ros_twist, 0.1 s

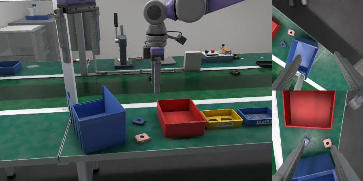R 460 18 928, 0 0 -100, -68 73 0, 64. L 505 269 1085, 0 0 -100, 0 100 0, 80. Camera 34 623 1236, 59 -70 -40, -77 -64 -2

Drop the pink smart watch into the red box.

right_twist: {linear: {x: 0.002, y: 0.124, z: -0.163}, angular: {x: -0.03, y: 0.00, z: 0.71}}
right_gripper: {position: 0.064}
left_twist: {linear: {x: 0.000, y: 0.000, z: 0.000}, angular: {x: 0.00, y: 0.00, z: 0.00}}
left_gripper: {position: 0.080}
